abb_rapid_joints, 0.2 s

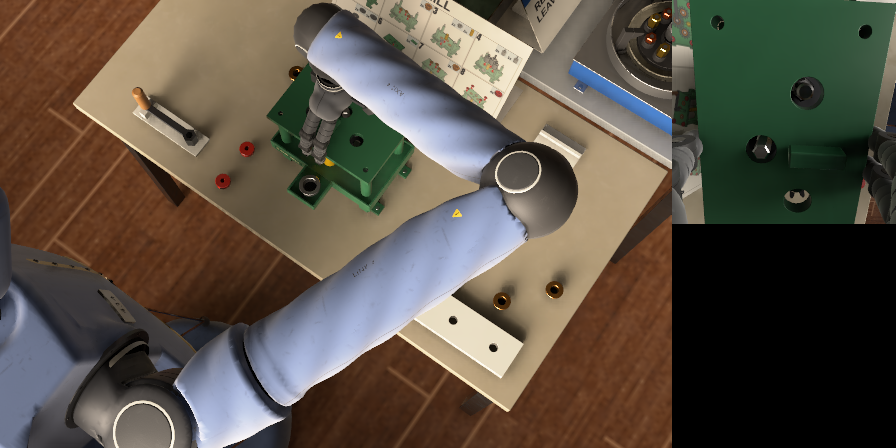R joints 108 27 -114 114 -69 7 -4, 677 -67 979, 0 0 -100, -100 0 0, 145, tips 0 -85 178, 15 83 179, -15 83 179. Torso joints 738. Base. Camera 196 -504 2509, 19 20 -96, 59 -81 -5
MoveAbsJ [107.6,26.5,-114.1,114.0,-69.1,7.4,-4.3], vmax, fine, tool0;
g_MoveTo 144.8;
Set_thumb [0.0,-84.6,177.8];
Set_index [15.2,82.8,179.2];
Set_middle [-15.2,82.6,178.5];
Set_torso [738.2];
Set_base [0.0,0.0,0.0];

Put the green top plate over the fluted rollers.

MoveAbsJ [107.8,26.6,-114.0,114.2,-69.2,7.6,-4.1], vmax, fine, tool0;
g_MoveTo 129.8;
Set_thumb [0.0,-59.3,182.8];
Set_index [15.2,63.3,183.2];
Set_middle [-15.2,61.4,182.4];
